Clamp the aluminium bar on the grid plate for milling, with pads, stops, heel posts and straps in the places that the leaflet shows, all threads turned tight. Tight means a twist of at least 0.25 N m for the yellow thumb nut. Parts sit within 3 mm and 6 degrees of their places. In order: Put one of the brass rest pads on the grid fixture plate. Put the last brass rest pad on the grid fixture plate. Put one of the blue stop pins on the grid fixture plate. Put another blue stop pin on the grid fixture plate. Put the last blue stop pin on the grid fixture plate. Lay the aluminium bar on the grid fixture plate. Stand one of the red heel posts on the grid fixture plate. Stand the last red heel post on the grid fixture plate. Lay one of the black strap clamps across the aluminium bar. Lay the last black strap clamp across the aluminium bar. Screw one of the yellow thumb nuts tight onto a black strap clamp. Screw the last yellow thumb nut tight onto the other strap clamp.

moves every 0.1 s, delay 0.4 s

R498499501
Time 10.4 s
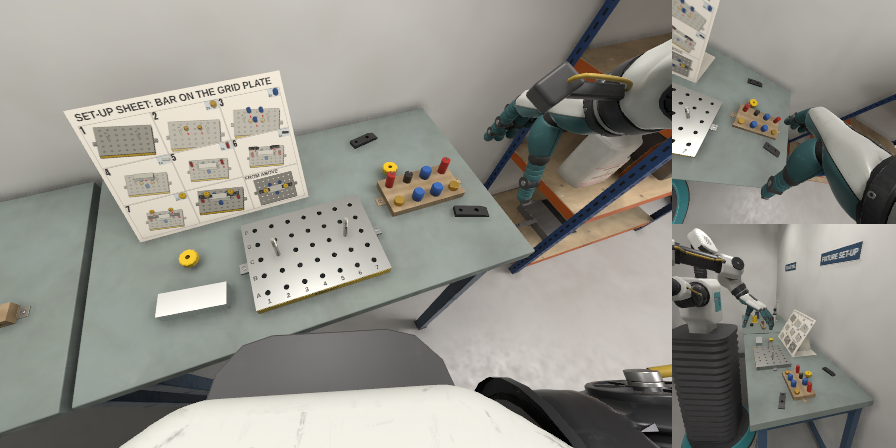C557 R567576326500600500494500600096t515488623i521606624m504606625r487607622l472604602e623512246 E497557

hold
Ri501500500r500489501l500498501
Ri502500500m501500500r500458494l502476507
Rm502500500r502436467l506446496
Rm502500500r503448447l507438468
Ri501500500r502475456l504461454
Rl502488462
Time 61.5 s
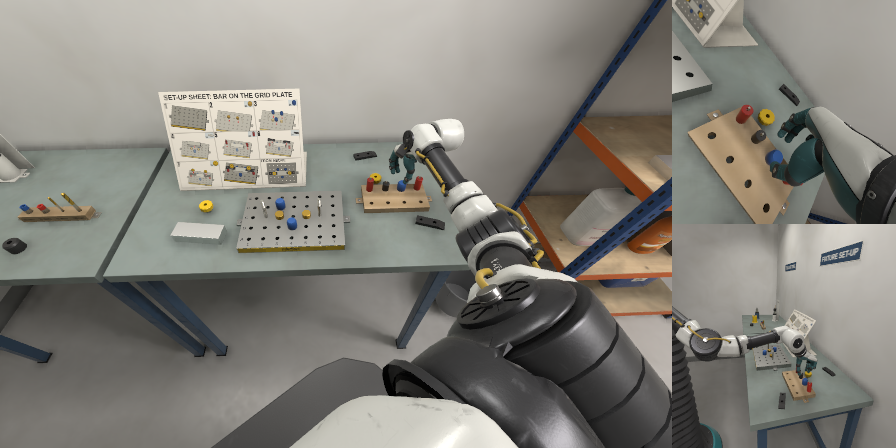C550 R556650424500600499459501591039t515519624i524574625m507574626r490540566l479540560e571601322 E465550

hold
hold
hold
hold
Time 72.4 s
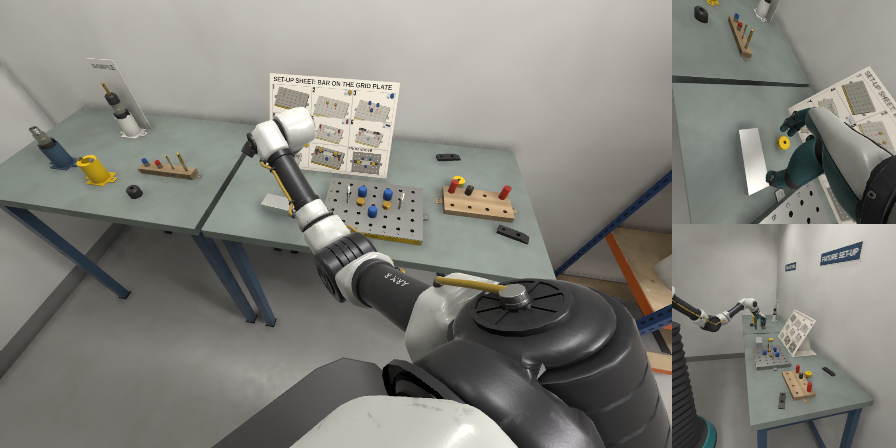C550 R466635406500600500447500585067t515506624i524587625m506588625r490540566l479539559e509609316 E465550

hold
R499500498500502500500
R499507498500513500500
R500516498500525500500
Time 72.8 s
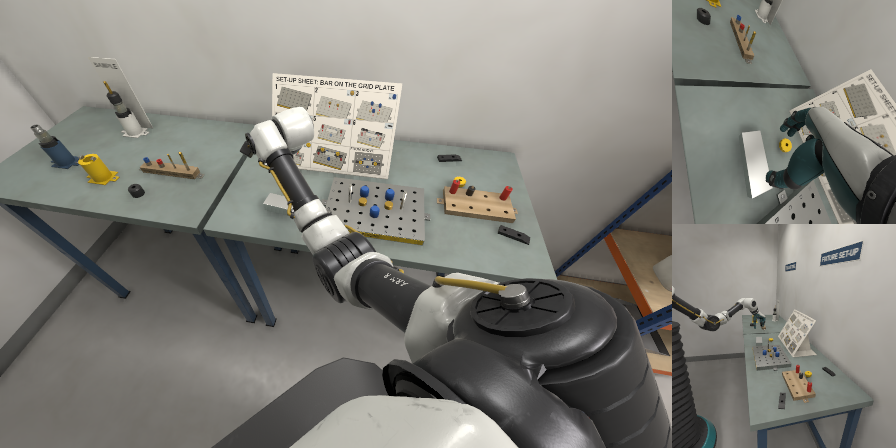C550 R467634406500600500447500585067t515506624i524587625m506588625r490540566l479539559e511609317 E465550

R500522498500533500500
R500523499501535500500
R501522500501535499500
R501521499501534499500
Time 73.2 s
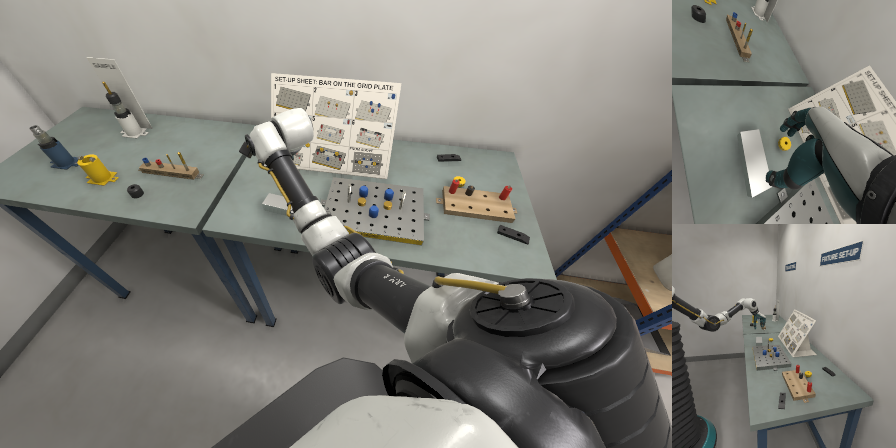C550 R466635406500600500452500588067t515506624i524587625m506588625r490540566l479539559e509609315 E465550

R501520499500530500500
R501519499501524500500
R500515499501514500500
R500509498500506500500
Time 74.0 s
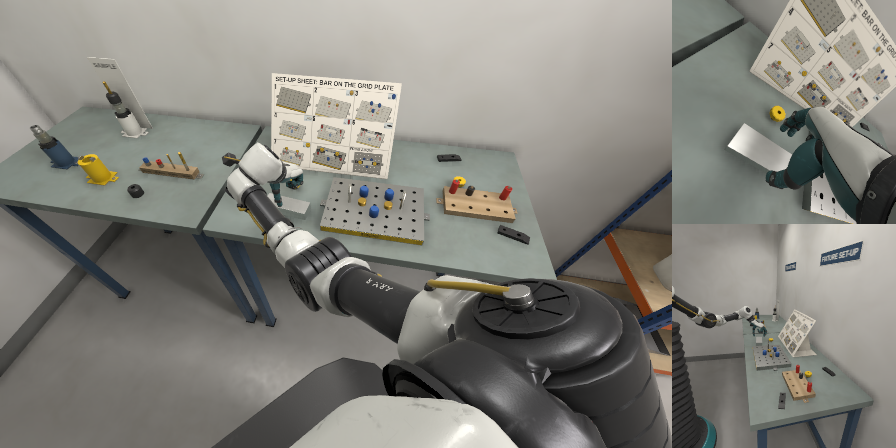C550 R467653407500600500529500596067t515506624i524587625m506588625r490540566l479539559e499606312 E465550

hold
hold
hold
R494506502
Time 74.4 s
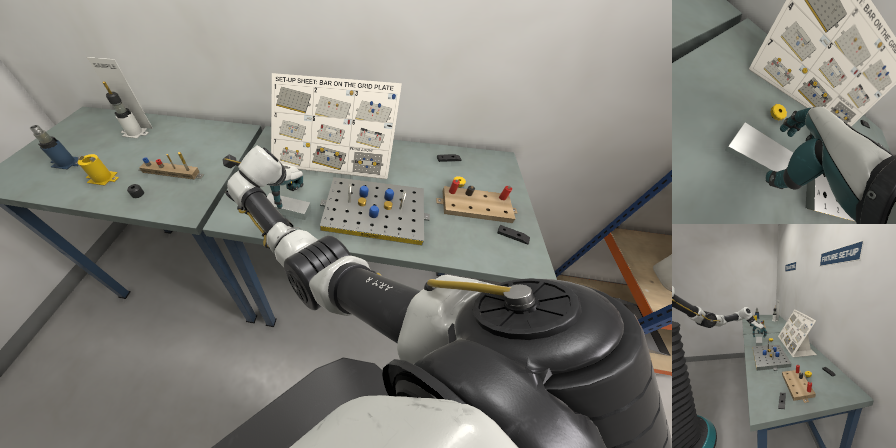C550 R467655407500600500530500595067t515506624i524587625m506588625r490540566l479539559e499606312 E465550

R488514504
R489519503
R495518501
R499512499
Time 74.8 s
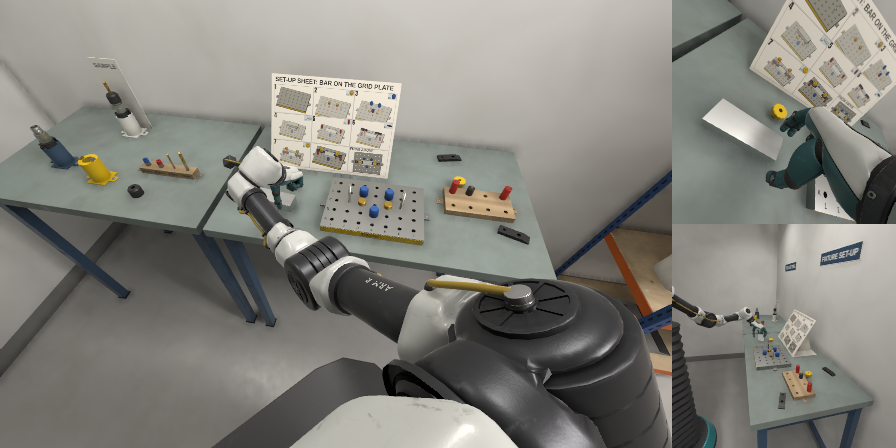C550 R467655407500600500530500595067t515506624i524587625m506588625r490540566l479539559e499606312 E465550

Rm501500501
R500500498i500498500m501499501
Rm501498501
hold
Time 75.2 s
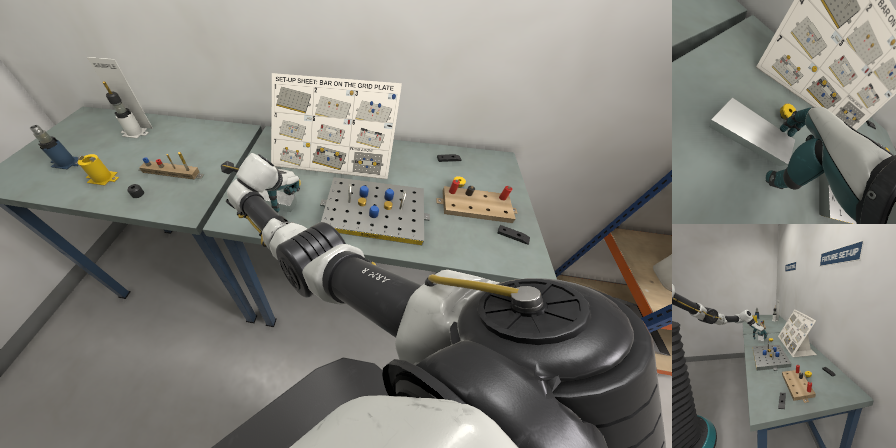C550 R464661409500600500530500595067t515506624i524588625m506588624r490540566l479539559e496600315 E465550

Rt500512500i500499500m500500499
Ri501500500
Rt500511500i500500501
Rt500510500i500500501
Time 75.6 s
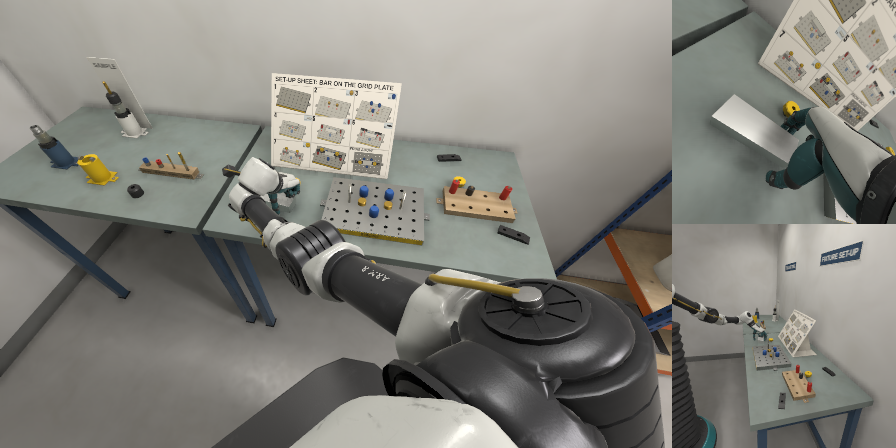C550 R464663408500600500530500595067t515506624i524588625m507588626r490540566l479539559e496600315 E465550

Rt500503499i499495500m500496500
Rt501513497i499489499m499490499r500500497l500501498
Rt502522493i499483498m499485498l501500497
Rt502524493i499485499m499486498r500500497l501501497
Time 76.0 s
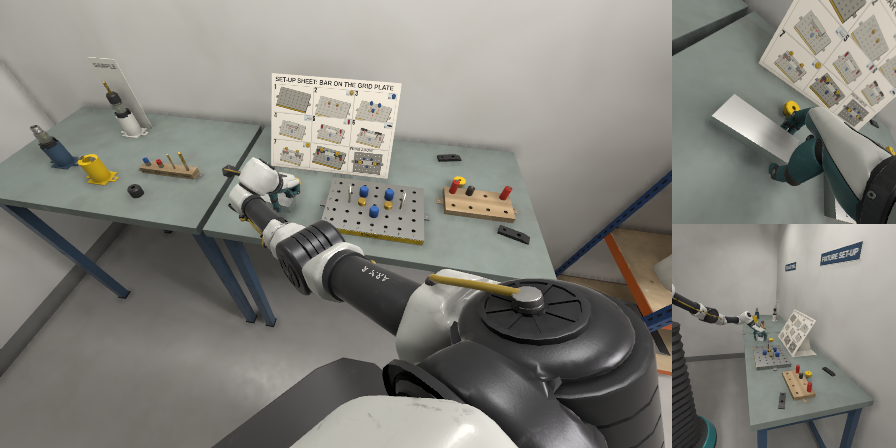C550 R464663408500600500530500595056t515517625i524589626m507589625r490540566l479539559e496600315 E465550

Rt502527491i499481498m500483497r500500497l501501497
Rt502528491i499481498r500500497
R501490498500499500500r500500497l500500498
R502477498r500500497l500500498
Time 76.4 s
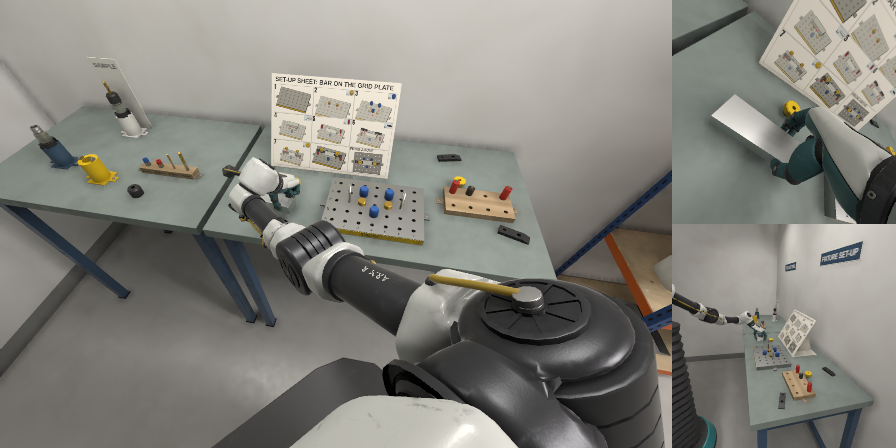C550 R464664408500600500530500595045t516524623i523584625m506583625r490540563l479539557e496600315 E465550

R508463499l500500498
R517451498501498500500r500501497l500501498
R531449497
R545452497500497500500
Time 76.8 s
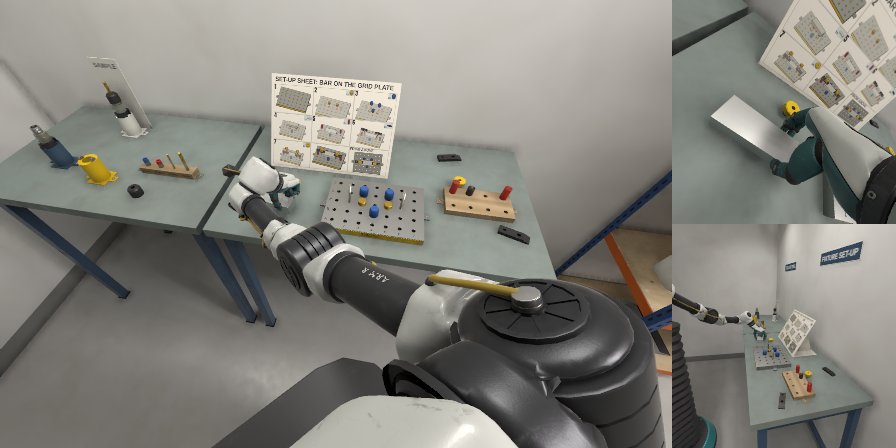C550 R464662408500600499529501596044t516523624i523582626m506582625r490540560l479540554e496600315 E465550

R555460497500497500500t503530490r499501499l500501499
R562467497500497500500t502532489i499487498m500479495
R565473497500497500500t501529490i499490498m500476494r499501499
R565479497500497500500t500524492i500495499m500473494r500502499
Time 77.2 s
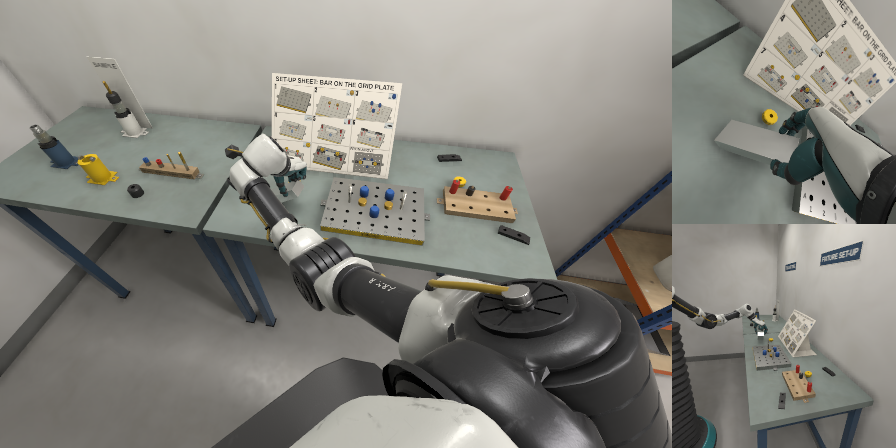C550 R473645407500600500527500596042t515524624i524578625m506582625r490541557l479541552e501607312 E465550

R565484497t500522493i500498500m500476495
R566488496500498499500t499521493i500501500m500477495
R565492496500498499500t499520494i500503501m500478495
R560498496500498499500t498518494m500479495
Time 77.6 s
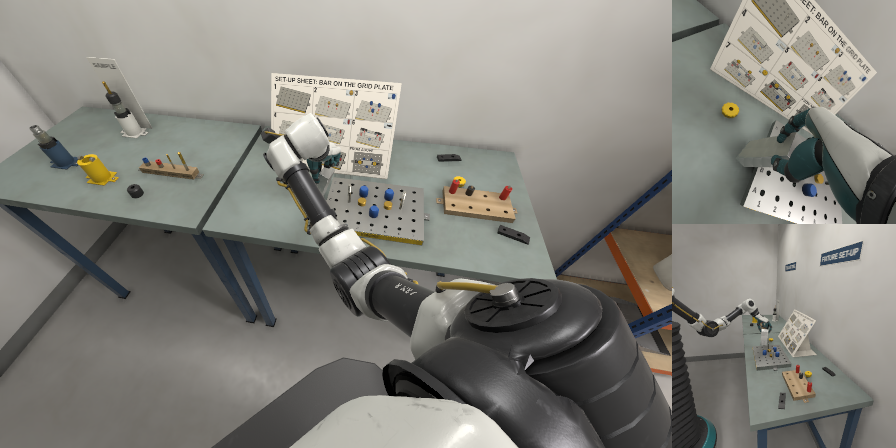C550 R497635407500600500523500597031t517529623i522562623m506586626r490542556l478542551e517615313 E465550

R551503496500498500500t498516495m500480495
R536508497t500511496i500499500m500486497
R522511498t499481505i501506502m500502503r500497510l501497508
R508510499
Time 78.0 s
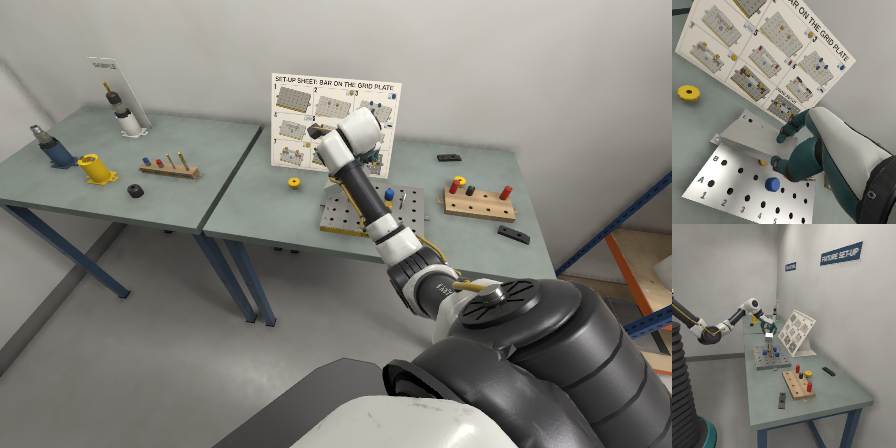C550 R522632406500600500520500598032t517528624i523563623m506586627r490543556l478542551e543617314 E465550

R501506499
Rr500500502
Rm500501500r500500501l500500501
hold
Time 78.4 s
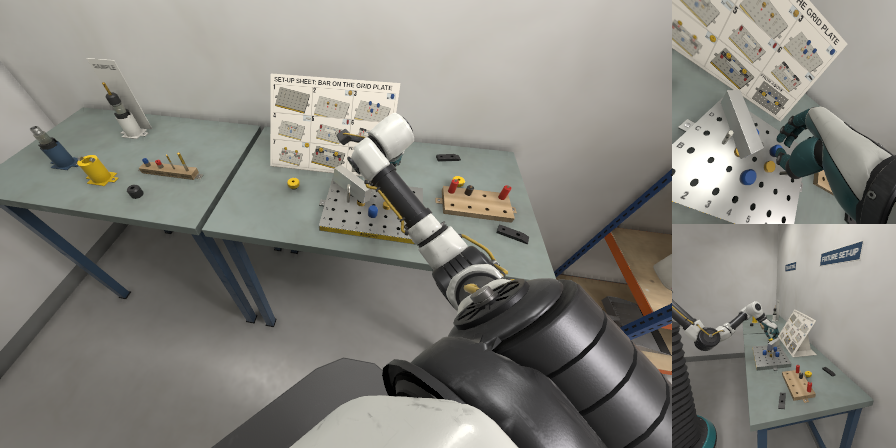C550 R535635406500600500518500598016t515535622i523566625m506567624r490541560l479540555e562614313 E465550

hold
hold
hold
hold
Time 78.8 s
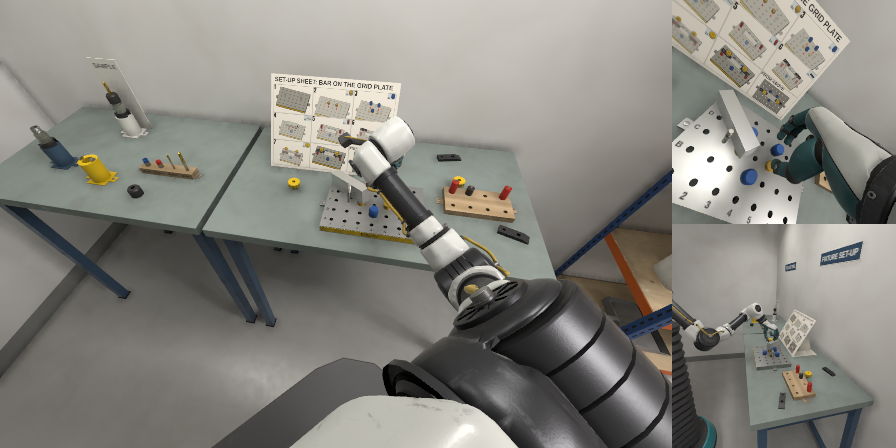C550 R535636406500600500518500598031t514524624i524570626m506570625r490540566l479539559e564615312 E465550

hold
R492498505500508499500t501498500i500502500m500502500
R483499510499515498500t501492500i500508500m500508500
R475500513498520498500i500508500m500508500
R475500514498520497500t500494500
R476500514498521497500
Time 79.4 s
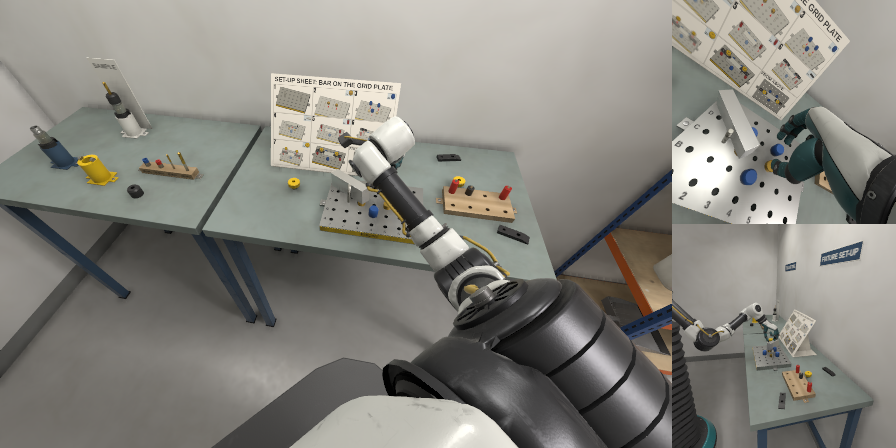C550 R535636406500600500519500598031t514523624i524570626m506570625r490540566l479539560e564615312 E465550

R478501513499520496500
R478502513499520496500
R479503512499519497500
R481505511499518497500
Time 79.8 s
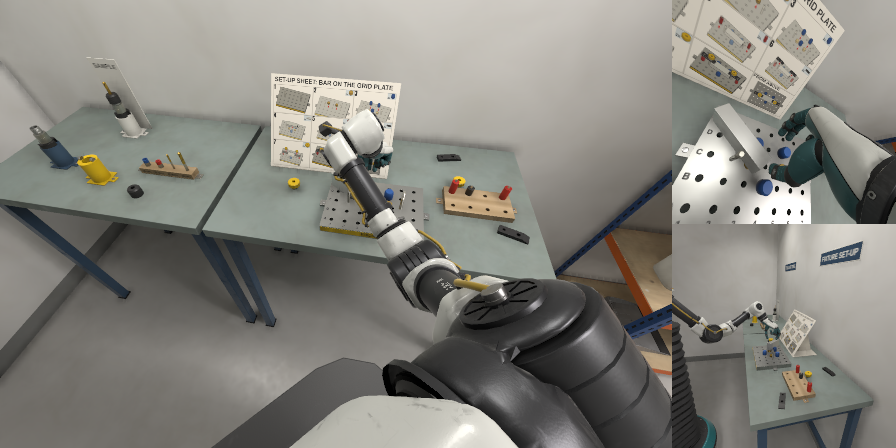C550 R527637411502600497544501590047t515516624i524578626m506578625r490540566l479539560e543615317 E465550

R485509508499516498500
R491508504500510498500
R497505500
R501501498
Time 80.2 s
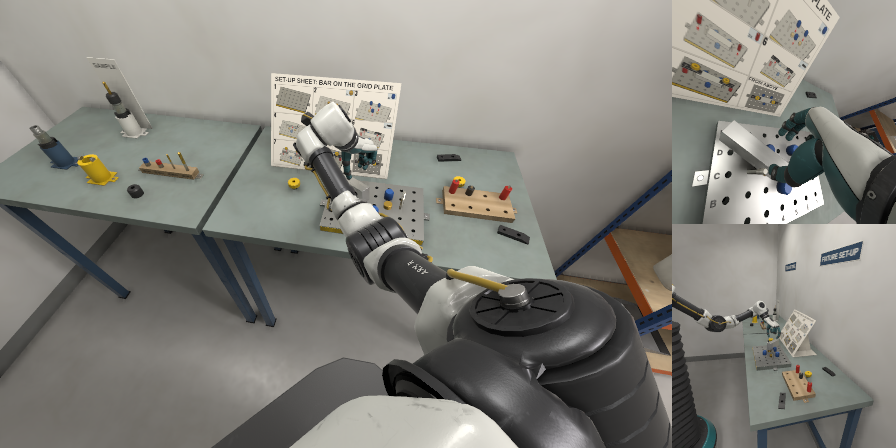C550 R519639417505600494567501575048t515516624i524578626m506578625r490540566l479539560e524607324 E465550

hold
R500498498
hold
hold
